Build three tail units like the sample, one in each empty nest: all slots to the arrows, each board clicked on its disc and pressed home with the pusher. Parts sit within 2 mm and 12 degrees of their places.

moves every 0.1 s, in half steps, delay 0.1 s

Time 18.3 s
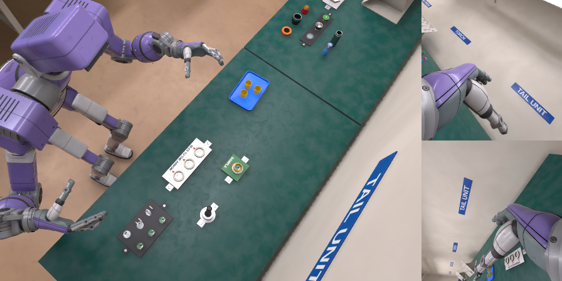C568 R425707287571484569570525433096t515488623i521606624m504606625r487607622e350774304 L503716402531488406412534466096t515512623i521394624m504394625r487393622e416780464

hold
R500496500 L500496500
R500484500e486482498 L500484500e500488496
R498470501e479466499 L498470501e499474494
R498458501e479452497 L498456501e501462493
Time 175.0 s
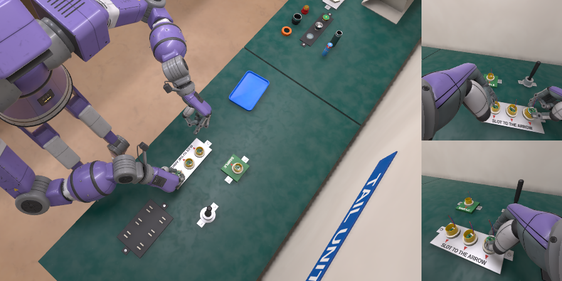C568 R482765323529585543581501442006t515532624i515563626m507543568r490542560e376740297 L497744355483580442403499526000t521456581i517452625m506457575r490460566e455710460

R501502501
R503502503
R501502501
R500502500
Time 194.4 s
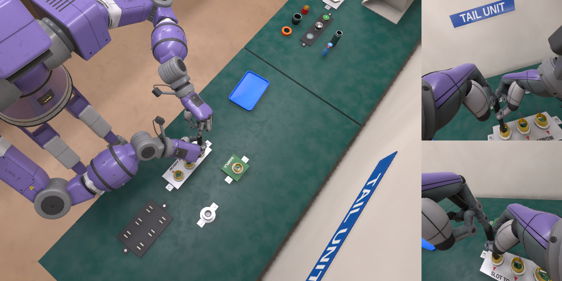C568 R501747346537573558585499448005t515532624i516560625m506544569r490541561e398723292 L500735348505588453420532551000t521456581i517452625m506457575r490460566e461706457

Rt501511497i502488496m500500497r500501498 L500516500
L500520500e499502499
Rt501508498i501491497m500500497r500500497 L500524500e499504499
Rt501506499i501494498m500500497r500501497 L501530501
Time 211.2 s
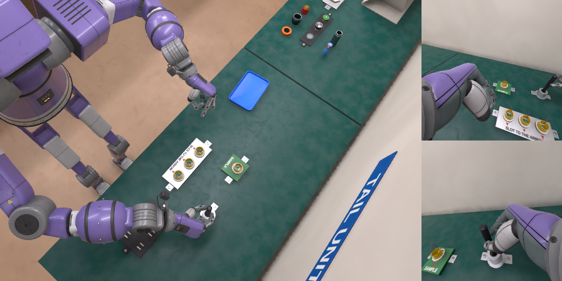C568 R508753287551569552572498431009t516530625i516564626m507544565r490542558e390715277 L503735367493579439401500511000t521456581i518453624m506457575r490460566e447709466

Rm500497505r500499505
Rm500500506r500499505
Rm500500506
Rt500500499
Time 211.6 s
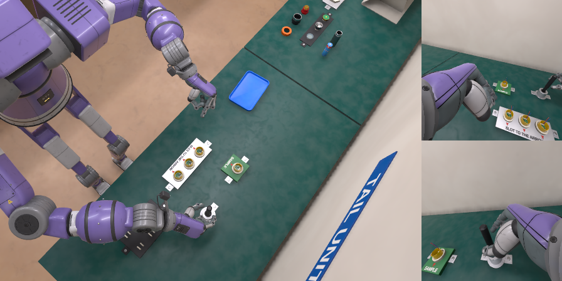C568 R508753287551569552572498431025t515519625i515574626m507543572r490541565e390715277 L503735367493579439401500511000t521456581i518453624m506457575r490460566e447709466

Rr500500501
hold
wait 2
R492492494
R479476484
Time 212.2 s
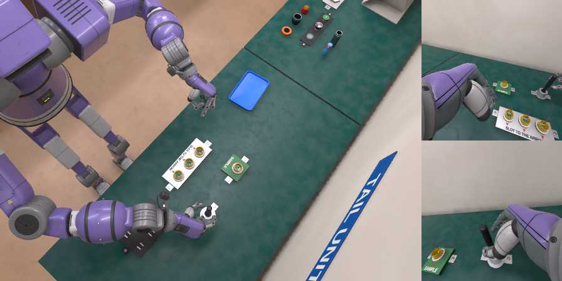C568 R507752286551569552572498431024t515519624i515574626m507543574r490541566e390715277 L503735367493579439401500511000t521456581i518453624m506457575r490460566e447709466

R457464480500502500500
R433458484501504501500e432494457 L499500499
R412460494500506503500e416498458
R402462504500506503500e409500465
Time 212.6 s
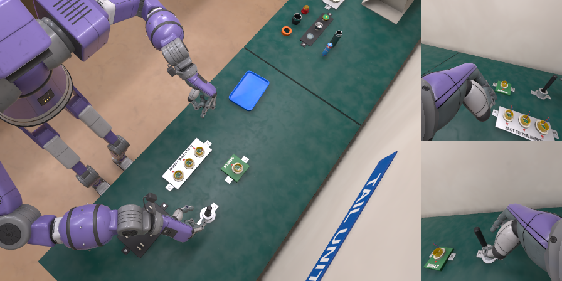C568 R495745283552569550570498429024t515519624i515574626m507543574r490541566e377714269 L503735367493579439401500511000t521456581i518453624m506457575r490460566e448709466

R402466510500506503500e409500473
R403470511500506503500e413496477
R419476510500506503500e428492482
R439482508
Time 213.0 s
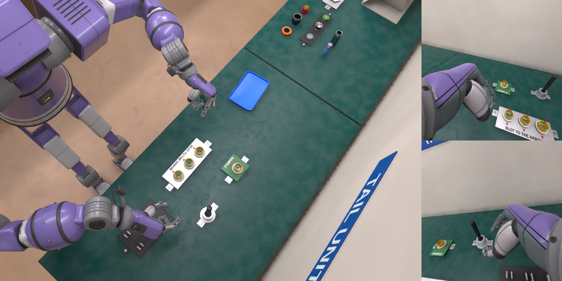C568 R475738285554570547566499425025t515519624i515574626m507543574r490541566e360713264 L503735367493579439401500511000t521456581i518453624m506457575r490460566e448709466

R463488504
hold
R499500501500500500500
hold
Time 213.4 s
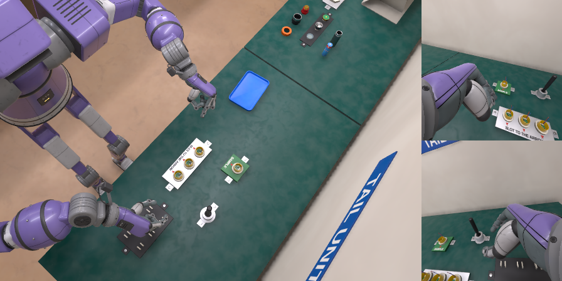C568 R471737285554570546566499425025t515519624i515574626m507543574r490541566e356712263 L503735367493579439401500511000t521456581i518453624m506457575r490460566e448709466

hold
hold
hold
hold
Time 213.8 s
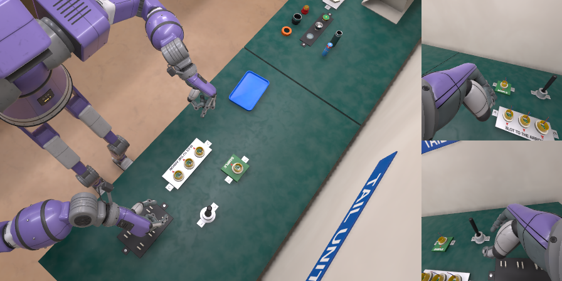C568 R471737285554570546566499425025t515519624i515574626m507543574r490541566e356713263 L503735367493579439401500511000t521456581i518453624m506457575r490460566e448709466

hold
hold
hold
hold
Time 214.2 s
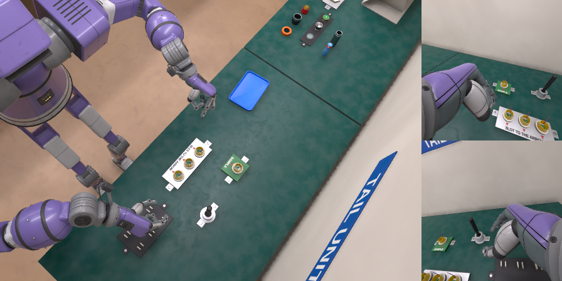C568 R471737285554570546566499425025t515519624i515574626m507543574r490541566e356713263 L503735367493579439401500511000t521456581i518453624m506457575r490460566e448709466

done
